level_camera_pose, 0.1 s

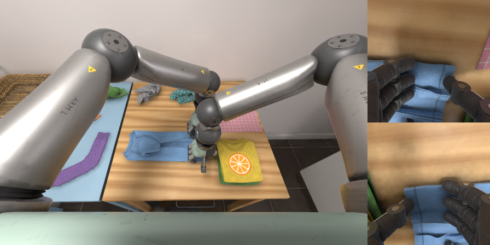R 75 619 260, 0 100 9, -100 0 1, 36, tips 0 -28 145, 23 26 147, 0 26 147, -23 26 147. L 75 620 377, 0 100 -10, 100 0 0, 36, tips 0 28 145, 23 -26 147, 0 -26 147, -23 -26 146. Base. Head 0 54. Camera 1447, 0 82 58, 100 0 0
R519655315500600509400500501036t500500500i500500500m500500500r500500500 L519655344500600490600500500036t500500500i500500500m500500500r500500500 B500500500 E500500

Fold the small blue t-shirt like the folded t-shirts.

R519655315500600509400500501037t500499500 L519656344500600490600500500036t500499500
